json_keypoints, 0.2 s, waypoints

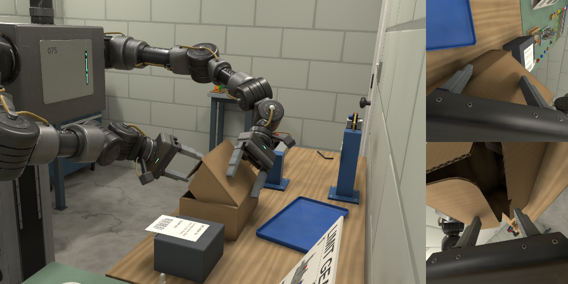R 534 -28 128, 64 64 -41, -54 0 -84, 66. L 679 -39 113, -8 -72 -69, -47 -59 66, 93. Base. Camera 921 -947 482, -33 90 -27, 94 35 4
{"right": {"points": [456.5, -105.4, 177.3, 557.1, -28.2, 163.9, 510.5, -28.2, 91.4]}, "left": {"points": [688.6, 47.5, 195.8, 652.2, -71.8, 150.2, 705.3, -5.4, 75.2]}, "base": [0.0, 0.0, 0.000]}

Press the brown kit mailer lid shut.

{"right": {"points": [456.3, -106.5, 162.9, 557.2, -29.1, 147.0, 505.5, -29.4, 73.1]}, "left": {"points": [685.7, 46.9, 193.9, 645.8, -70.7, 147.0, 704.3, -6.8, 74.0]}, "base": [-0.6, 0.0, 0.000]}
